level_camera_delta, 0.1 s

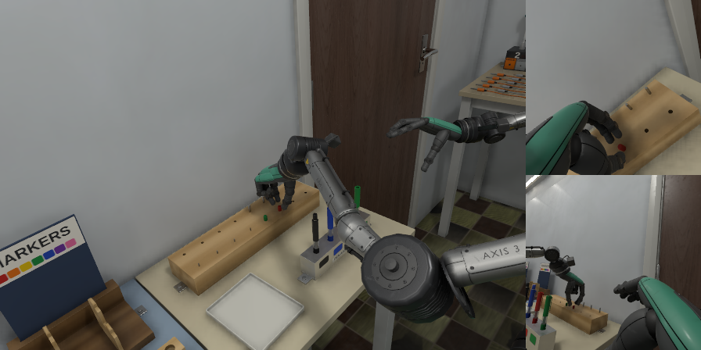R 327 470 856, -78 53 -34, -62 -70 36, 96, tips 15 -12 123, 21 106 124, 4 106 125, -13 107 122, -28 104 102. L -10 533 765, -4 100 4, 64 6 -76, 18, tips 15 -31 124, 23 -64 126, 6 -64 125, -10 -40 66, -21 -39 60. Base. Camera 610, -5 51 86, 100 10 0

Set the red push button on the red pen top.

R500500499500500500500t500500500i500500500r500500500 L500511500501499501501t500500500i500500500m500501500l500500500 B500500500
